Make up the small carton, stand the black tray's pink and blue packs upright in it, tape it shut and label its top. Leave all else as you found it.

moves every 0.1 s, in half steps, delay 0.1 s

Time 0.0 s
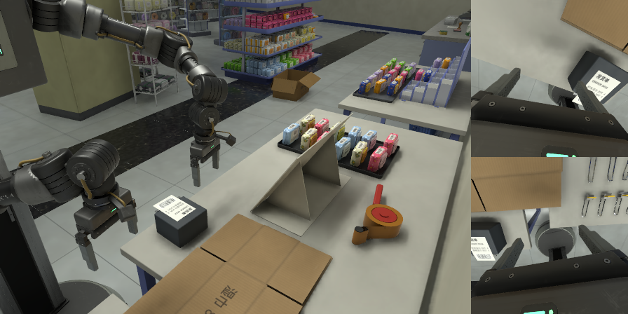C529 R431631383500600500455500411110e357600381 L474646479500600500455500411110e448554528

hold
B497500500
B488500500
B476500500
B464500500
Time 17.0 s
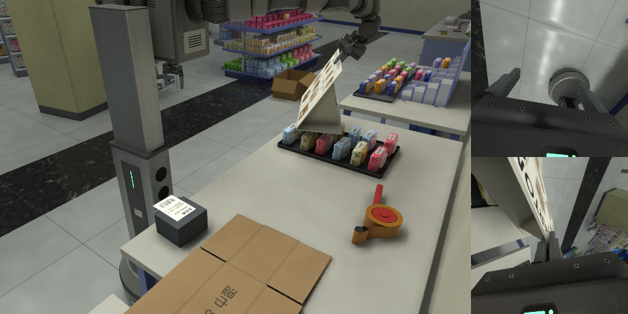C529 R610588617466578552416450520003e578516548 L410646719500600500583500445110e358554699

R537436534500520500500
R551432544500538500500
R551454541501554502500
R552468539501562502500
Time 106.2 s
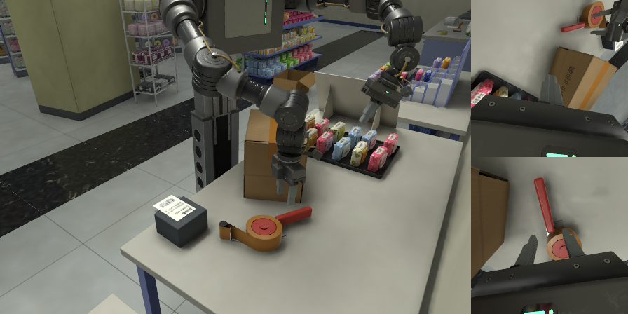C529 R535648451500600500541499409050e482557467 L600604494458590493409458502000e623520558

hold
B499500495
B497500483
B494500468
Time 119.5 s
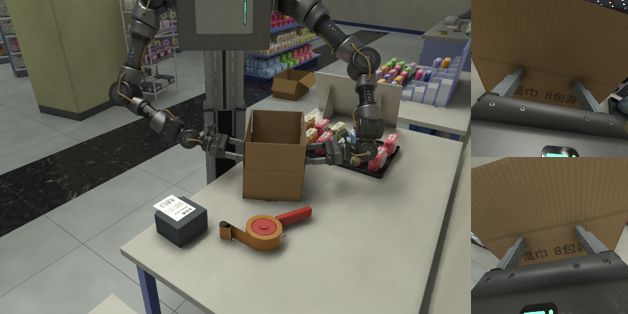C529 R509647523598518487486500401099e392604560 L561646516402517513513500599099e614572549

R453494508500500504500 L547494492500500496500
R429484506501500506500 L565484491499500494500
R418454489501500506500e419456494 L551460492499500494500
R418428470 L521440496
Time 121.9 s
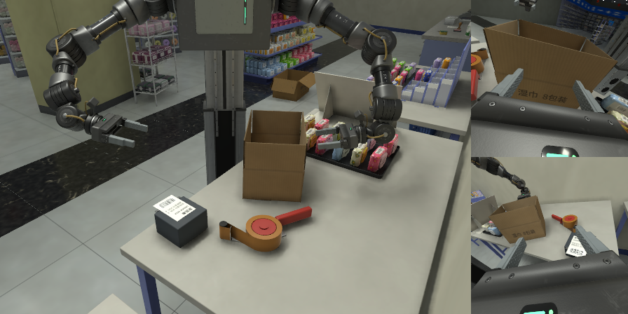C529 R425610480597521487486500401098e349561549 L571630514403521513514500599099e625557552

hold
L500500500
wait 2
B496500504
B484500516
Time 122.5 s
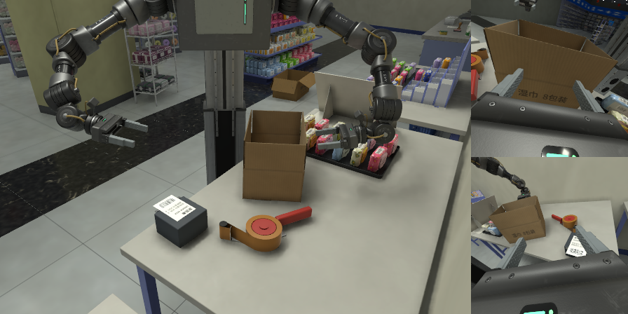C529 R425610480597521487486500401098e349561549 L571630514403521513514500599099e625557551

B468499532
R504494510 B455498546
B449498552
R504494510 L503496512 B449498550
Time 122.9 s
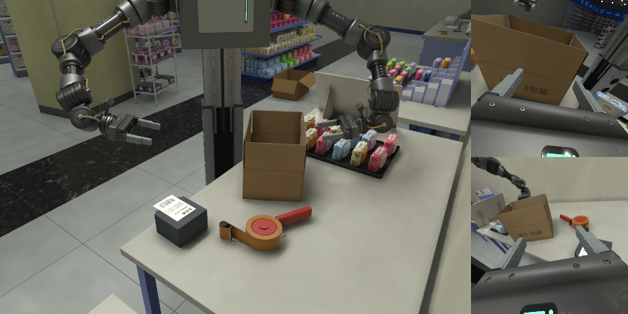C529 R440610491598521499499500400098e356561550 L581630542402521502502500600099e630557586

R500500500 B458498542
B472499529
R497508488 L496502486
R495506489 L498502485
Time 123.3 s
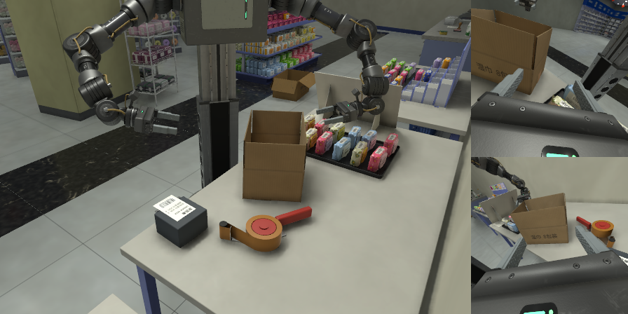C529 R451609501597521507508500400098e362562551 L586629566402521492492501600099e631557611

hold
L501502497
hold
hold
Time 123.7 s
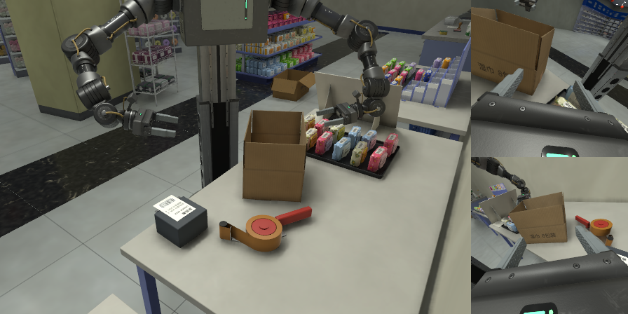C529 R449610499598521507507500400098e361561552 L586630563402521493493500600099e631557611

R499500503
hold
hold
hold
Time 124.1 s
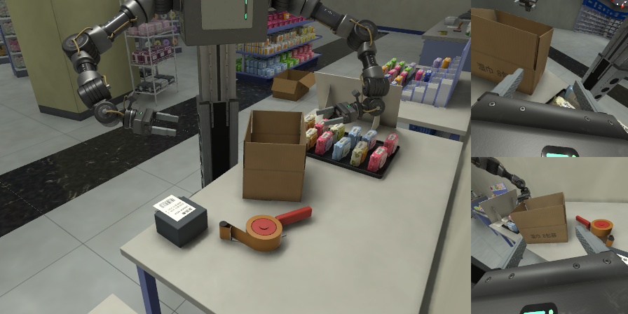C529 R450610499597521507507500400098e361561552 L586630563402521493493500600099e631557611

hold
L497486530488506488460
L494476555475514478500
L498480569463524466500
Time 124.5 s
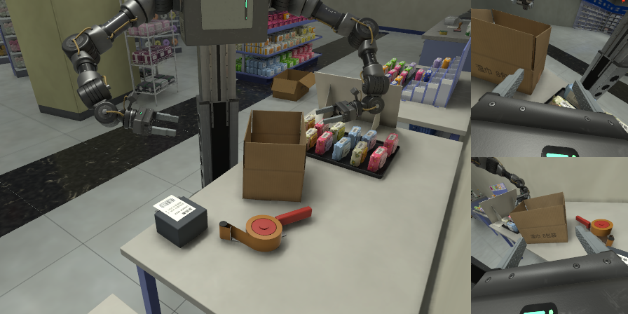C529 R450610499597521507507500400098e361561552 L585628566403525494495505600090e632556612

L500498568457530461500
L502510564454534460500
L502516560455538462500
L504518552458542462500
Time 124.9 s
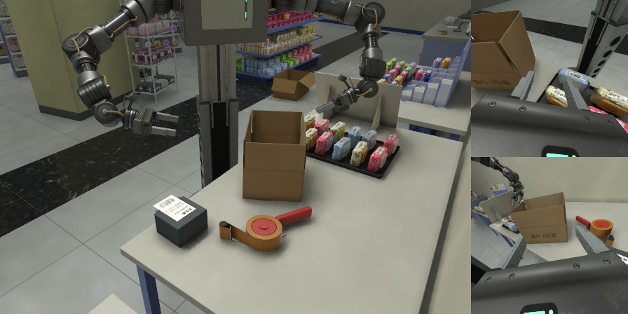C529 R449610500598521507507500400098e361561552 L585628580413549502520532593059e639542621

L507518545458544462500
L509518537460546466500
L511518529461548467500
L512520519464550468500e501490502
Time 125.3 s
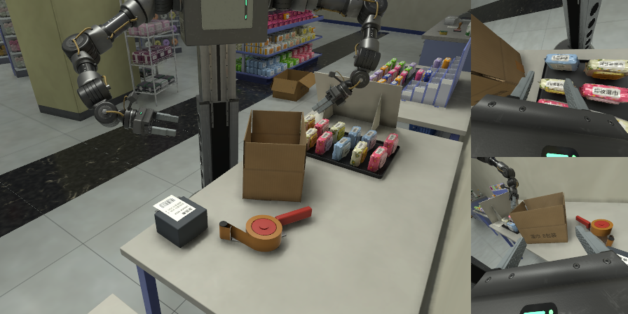C529 R450610500598521507507500400098e361561552 L586632588430570510555546569059e641534625

L513520510464552468500
L515518502467554469500
L517518494470554469500
L518518487471556471500
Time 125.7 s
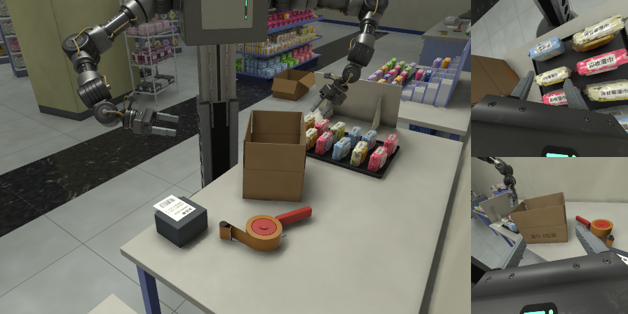C529 R450610500597521507507500400098e361561552 L589636590451586512584543532059e641532624

L518518484473556472500
L520518479475558471500e490510469
L520518476475560471500e488510465
L518518472478560471500
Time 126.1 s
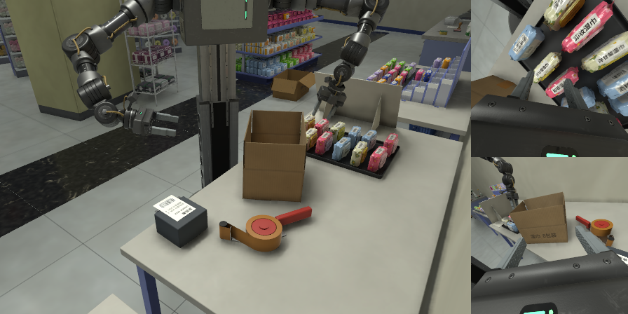C529 R450610500597521507507500400098e361561552 L593639586474596510596527489059e640532617

L519516470478560471500
L519520465482556474500
L516524462485550476500
L513522471491530485500
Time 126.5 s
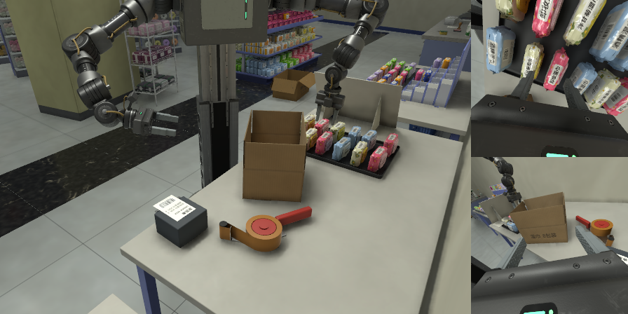C529 R449610500597521507507500400098e361561552 L597643580495600502586505449059e637534610

L507518484
hold
hold
L500500500
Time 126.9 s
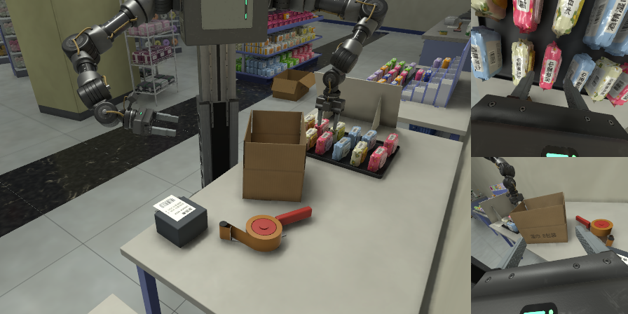C529 R450610500597521507507500400098e361561552 L598646577500600500581500441059e635536605

hold
hold
L499534498500492500500
L496564498500486500500
